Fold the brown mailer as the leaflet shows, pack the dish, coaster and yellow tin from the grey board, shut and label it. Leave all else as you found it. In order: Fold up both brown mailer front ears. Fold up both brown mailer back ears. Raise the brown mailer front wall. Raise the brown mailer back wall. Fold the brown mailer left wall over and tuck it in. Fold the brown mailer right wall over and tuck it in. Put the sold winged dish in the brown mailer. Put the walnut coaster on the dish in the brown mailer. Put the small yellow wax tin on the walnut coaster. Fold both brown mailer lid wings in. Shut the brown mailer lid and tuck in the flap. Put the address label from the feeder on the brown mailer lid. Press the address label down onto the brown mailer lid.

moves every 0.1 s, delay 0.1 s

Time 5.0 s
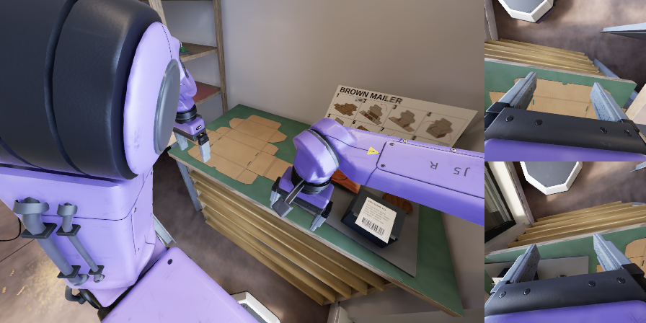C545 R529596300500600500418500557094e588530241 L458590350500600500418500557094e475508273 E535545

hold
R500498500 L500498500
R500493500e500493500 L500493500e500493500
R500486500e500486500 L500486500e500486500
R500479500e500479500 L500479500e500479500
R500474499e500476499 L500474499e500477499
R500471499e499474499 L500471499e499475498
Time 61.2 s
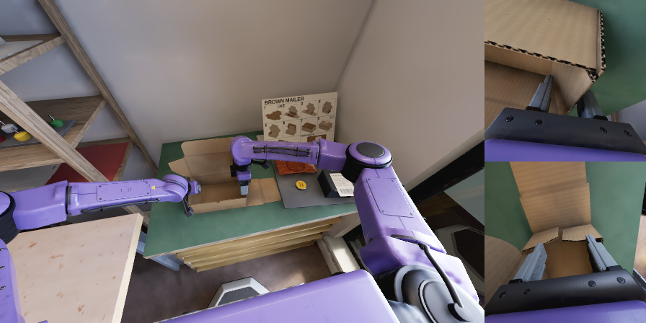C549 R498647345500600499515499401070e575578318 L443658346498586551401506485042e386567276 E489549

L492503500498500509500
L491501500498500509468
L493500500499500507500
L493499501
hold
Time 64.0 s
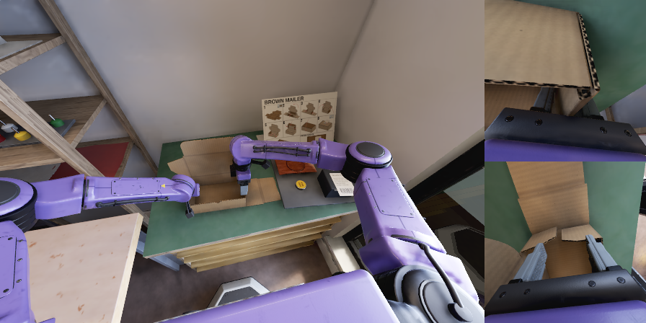C549 R498647345500600498514498401069e575578318 L439660346485587546402490486029e391565280 E489549

hold
hold
L497501503502500502494
L497501503501500502504
hold
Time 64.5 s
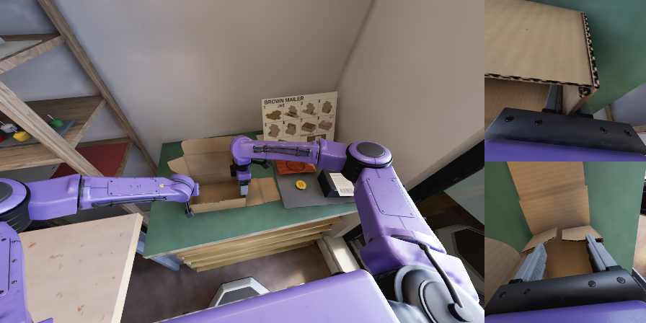C549 R498647345500600498515498401069e575578318 L439659345486587547401492485014e390564279 E489549

hold
hold
L495503502501500503510
L494504502501500503508
L497508501e500507501
L498512502
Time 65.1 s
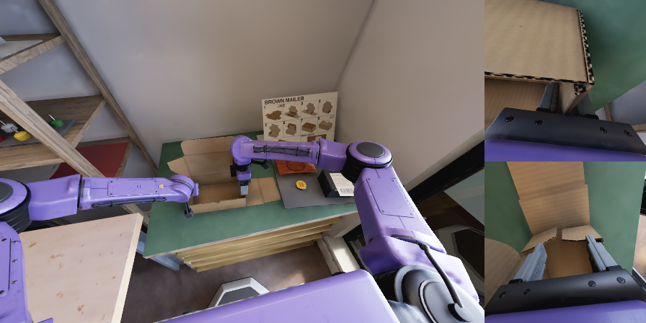C549 R498647345500600498514498401069e575578318 L439659346485586548402491485023e390565279 E489549

L498515502
L498516501
L498516502
L498515502
hold
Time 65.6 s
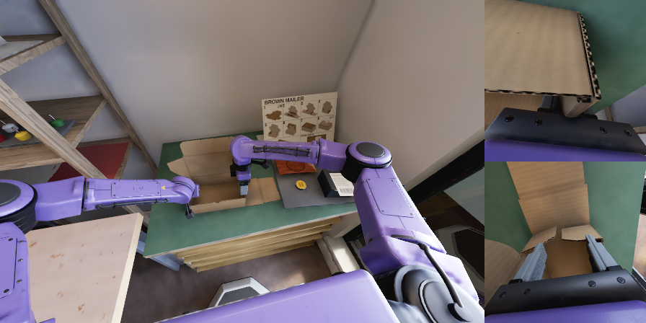C548 R497647345500600498514498401070e575578319 L438662346484587547402490485022e390567281 E489549

hold
L498514503
hold
hold
R500499504500499500497 L496503502503499501512
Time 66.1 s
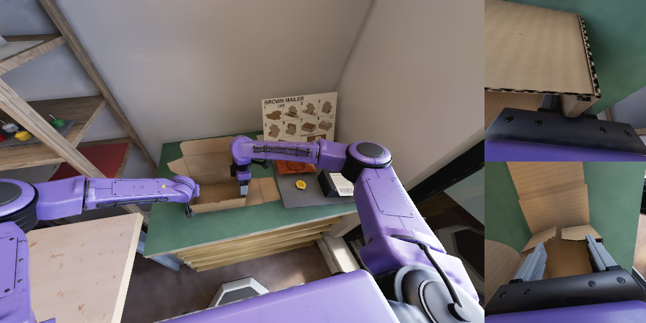C548 R497647346500600498514498401069e575578319 L439662346485588546402490486022e391567281 E489549

R504489505500499500469 L494494502
R522487505501499500500 L495492502
R542490500502500500479e540496486 L496494502
R554497498502504500500 L494497498
R552500499502509500496 L490498497
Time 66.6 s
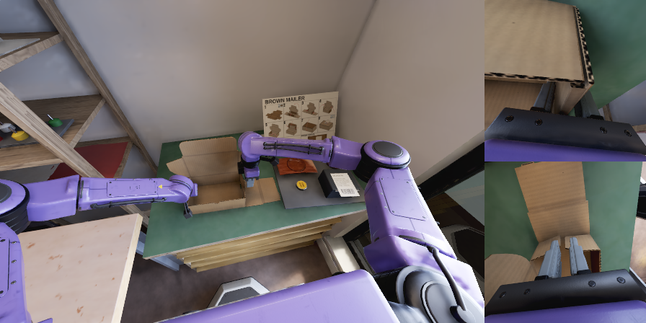C549 R508643345500600499515499401019e583576315 L437660345484587547402490485034e390565278 E489549

R539503503501518500500 L485499497e489501490
R526504504500526499495 L483501498e489503490
R518504504499531499500 L486502499
R517504504499533499500
R518504505500533500500e510498494
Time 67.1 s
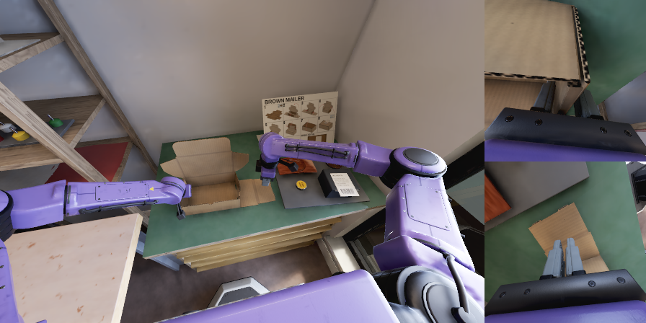C549 R523644346500600500480500402010e596575309 L431659344484586548402490485034e386565274 E489549

R519505505500533500490e510500493 L501501499
R518506505500532500500e509500494 L502508500
R516506505500532500500e509499494 L501514500
R514508506500533500500e506500496 L500513500
R513510507500533500500e505501496 L499511500
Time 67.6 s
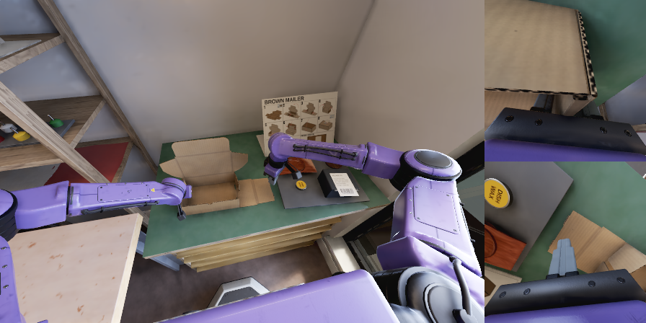C549 R530647349500600500433500425000e600574306 L431661344484586548402490485034e386566276 E489549

R511513508500533500500e503502498 L499510500
R510514508500533500500e501502499
R508515508500532500500e500503500
R506517507500531500500e500504500
R504524506500522500500
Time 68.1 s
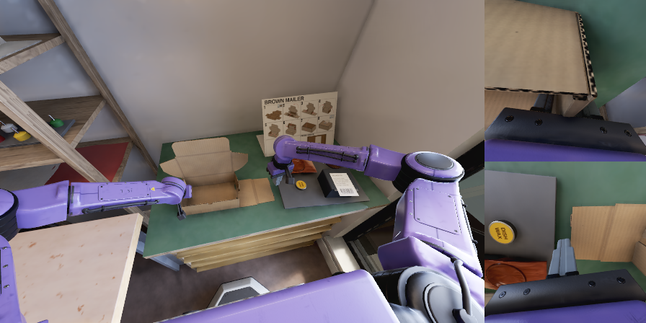C549 R535652352500600500405500469000e601575305 L431661344485587546402491485034e386566276 E489549

R502529505500511500500
R501523503500503500500
hold
R500502501500500500500
hold
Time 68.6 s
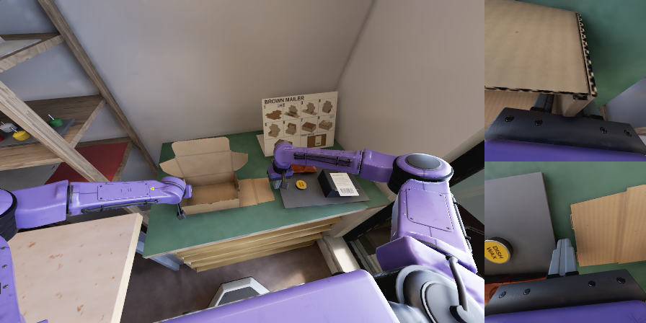C549 R536661353500600500401500484000e600577306 L431661344485587546402491485034e386566276 E489549

hold
hold
hold
R499501503
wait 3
R497511501
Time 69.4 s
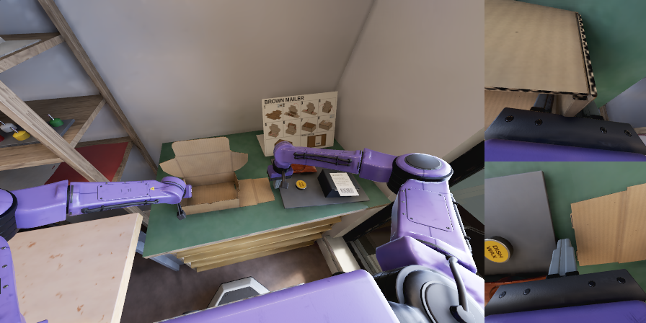C549 R536661353500600500401500484000e599577307 L431661344485587546402491485034e386566276 E489549

R495520500
R492519499
R492510499
R492502500
R493501500
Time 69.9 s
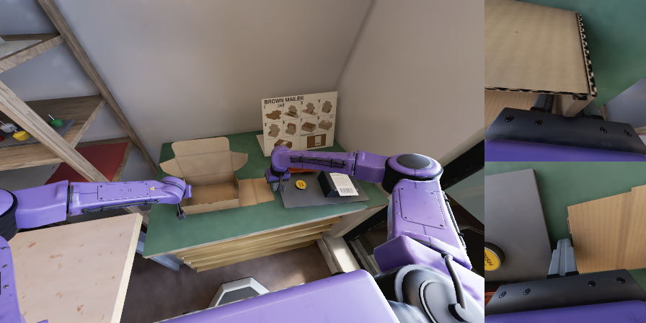C548 R535665353501600500401501484000e597579308 L431661345485587547402491485034e385566276 E489549

R494498500
R496494501500500501500
R494486500499500506500e510499493
R491479500498500512500
R487475499497500515500
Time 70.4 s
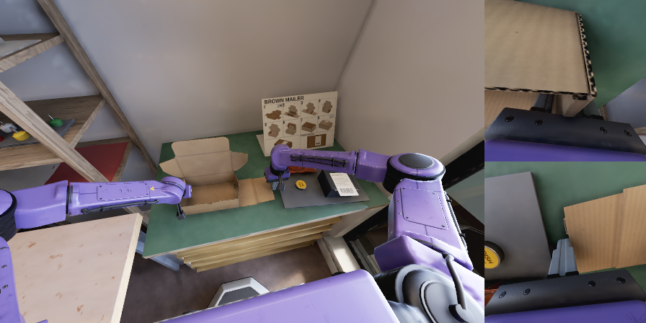C549 R533662353497600500401497484000e597578308 L431661344485587546402491485034e385566276 E489549

R483474498497500516500
R479476498498500515500
R479481498498500513500
R489487501502500504500
R503495504507501495500
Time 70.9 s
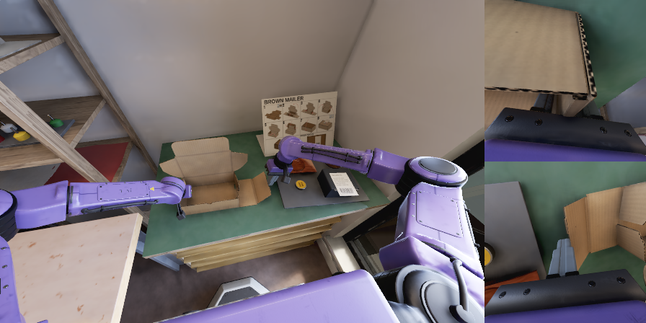C549 R527651352476597497404476485000e603577304 L431661344485587547402491485034e385566276 E489549

R516509506511502489500e506500495 Le501505502
R522522506513502488500
R519534505514501490500
R510536504513501492500
R503527502
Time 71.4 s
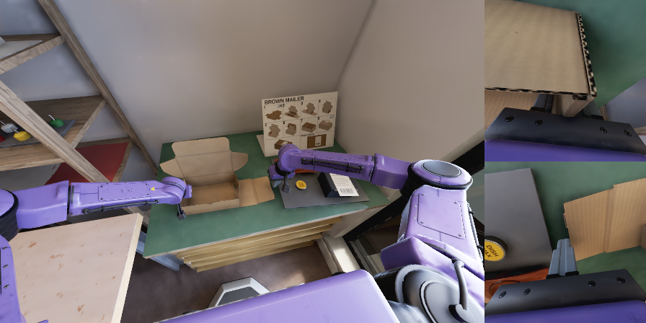C549 R534659353491598515402493484000e605578302 L431661344485587546402491485034e385566276 E489549

R499513501504500498500
hold
hold
hold
R496501501500500498500
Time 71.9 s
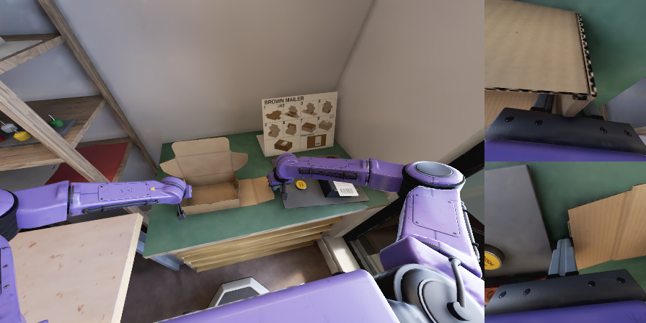C549 R535664353494598520401497484000e604579302 L431661344485587546402491485034e386566276 E489549

R493500501501500497500
R493498499502500499500
R495495498503500503500
R495490498502500509500
R493483498501500514500
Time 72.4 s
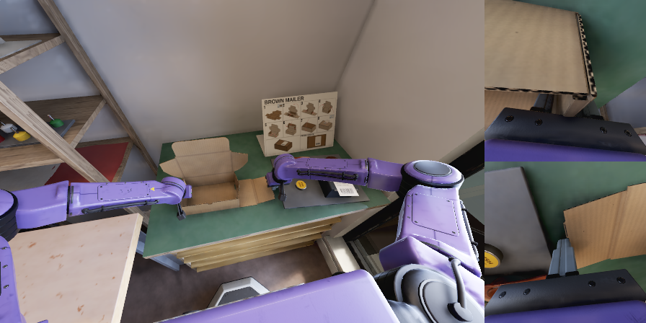C549 R533663353494597523401497484000e604579303 L431661344485587546402491485034e385566276 E489549

R489475498501500518500
R484469498501500521500e520500478
R478464499502501521500
R472463500503502520500
R467464502506503516500
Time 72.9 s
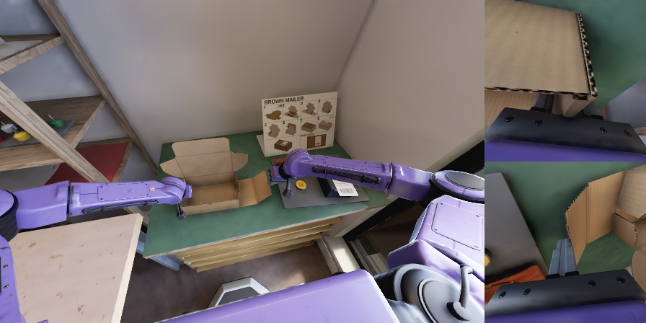C549 R527650352466590526406469485000e612578294 L431662344485587546402491485034e385566276 E489549

R464468503508504511510
R464474505509504507500
R464479506509504504530
R463487507508504502500
R461494506506503501525e476503524
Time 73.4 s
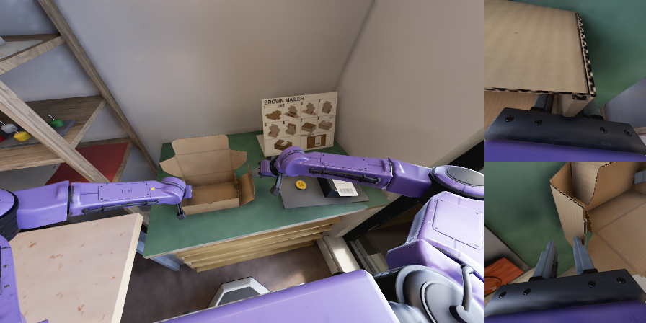C549 R511637353456581539410458485030e611576296 L431662344485587546402491485034e385566276 E489549

R461504505e472508525
R463513504502501500524
R470521503
R476526501500500500510
R480525499
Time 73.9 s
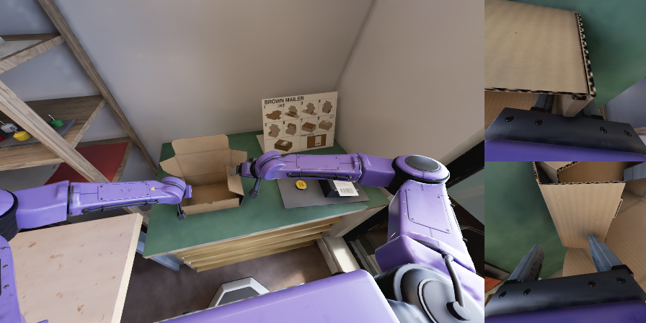C549 R495640354456578544410458486089e599579307 L431661344485587546402491485034e386566276 E489549

R480521498500500499477
R481519498501500497500
R484519498501500493479
R491519500501499488500
R497518500502499484496e475502511
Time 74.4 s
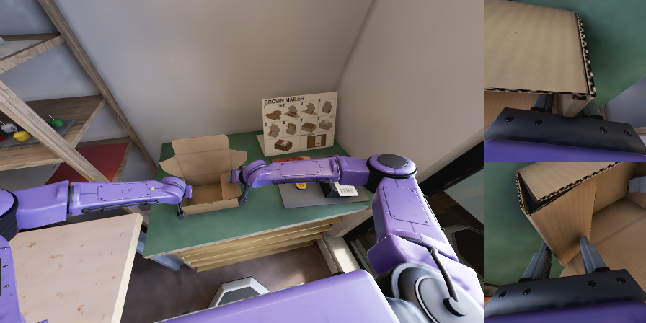C549 R487649353460580545408463485050e589583312 L431661344485587546402491485034e386566276 E489549

R501518502503500482500
R503518502503500481496
R504518502503500479500
R505517502503500479500
R504512502502500484500
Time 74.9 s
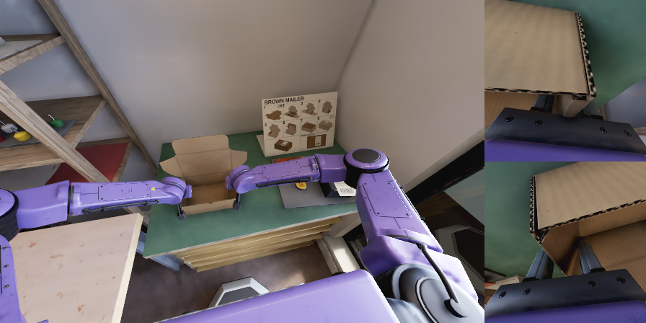C549 R488657353484586548402491484043e577583317 L431662344484587546402491485034e386566276 E489549

R505507503501501489500
R507504503501501491500
R508502503501500491467e493501501
R507501503501500493500e495500501
R507500504
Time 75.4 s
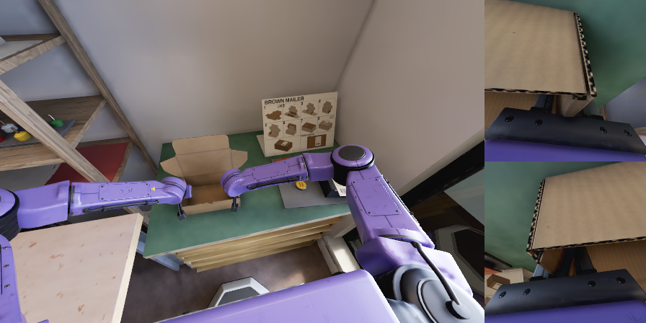C549 R491659353499586550402509484019e569582319 L431662344484587546402491485034e386566276 E489549

R504501503
hold
R503501504501501497494
R503502504501500498510
R505502504501500498507
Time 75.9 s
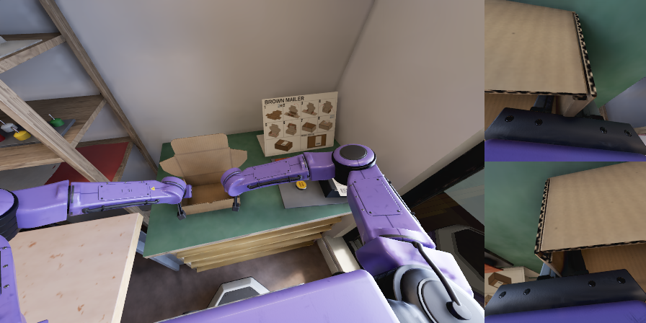C549 R491658353500586550402509484015e570582319 L431661344484587546402490485034e386566276 E489549

R505504504
R504508503500501498500
R503512503
R503514503
R503516503
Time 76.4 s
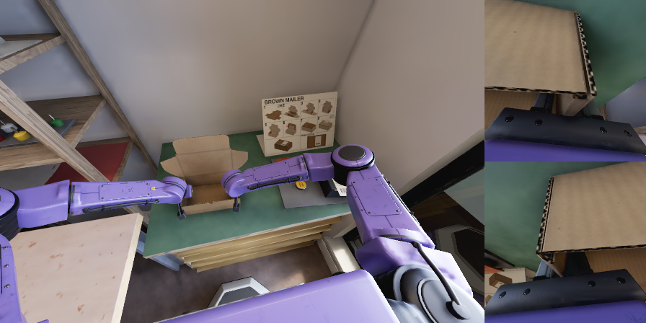C548 R492660354501586551402510484022e569582320 L431661345484587546402490485034e386566276 E489549

R503516503
R502515503
R502514503
hold
hold
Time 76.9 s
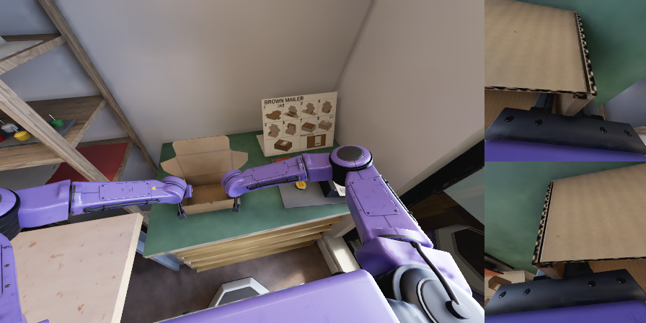C548 R492662354501587549402510484022e568583320 L431661345484587546402490484034e386566277 E489549

hold
hold
R501499504503500501518e507504498 L498498500503500499506
R500484504502500504500 L499486499503500497500
R497469504502500507500 L501471501504500494500
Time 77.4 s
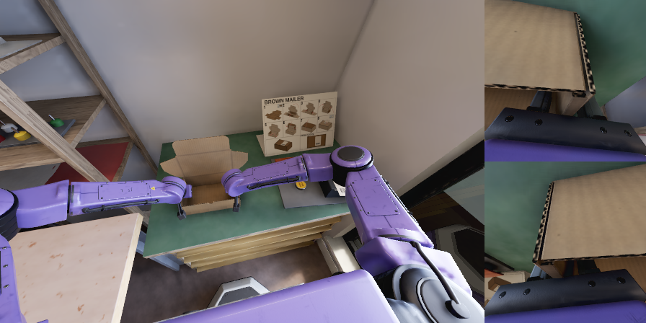C549 R492661353501588548402510484040e569583319 L431661344485588546402491484040e386566276 E489549

R494457498501500509500 L506459499504500492500
R497453483501500507500e516479497 L508453486503500494500e484481476
R504453472501498503500e517478496 L508453473501502497500e483481472
R521458475501490494500e527478492 L501459474498511501500e481485468
R538465486502480487500e539480485 L494466483496521503500
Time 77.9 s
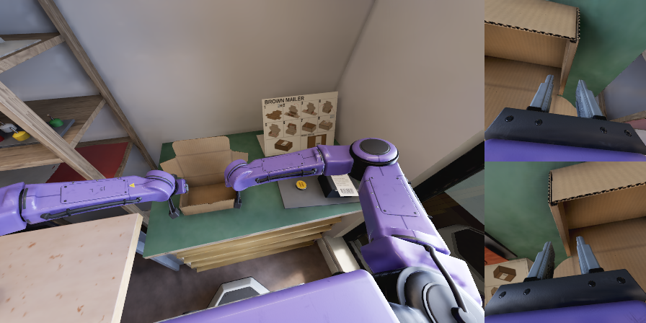C549 R492642347492587549402501482040e577575317 L434642338493587550401500486040e379558266 E489549

R553478498502474483500e552489477 L489471492494528504500
R562491506502472482500 L489471495493530504500
R566499510503471482500 L490470498493531505500
R567501512503471482500 L491470500494531505500
R566501515503471481500 L492470503494531505500
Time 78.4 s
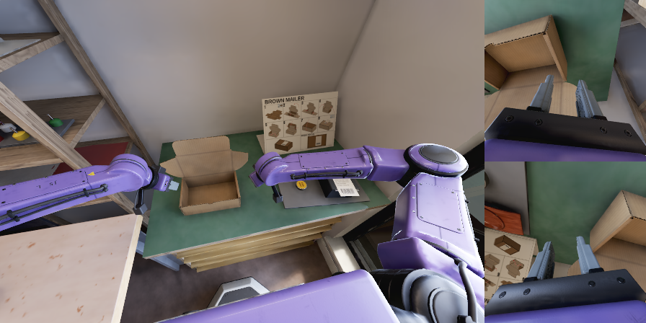C549 R517634347493586550421526445040e599570306 L429627334507591541405494529040e372555251 E489549

R564501519503472481500 L493469506493530504500
R563501522503472482500 L494470508493530504500
R562502523503472482497 L495471511493530504500e506496512
R560507523503472482500 L496475514494531505500
R557514522503471481493 L497480518494531505500
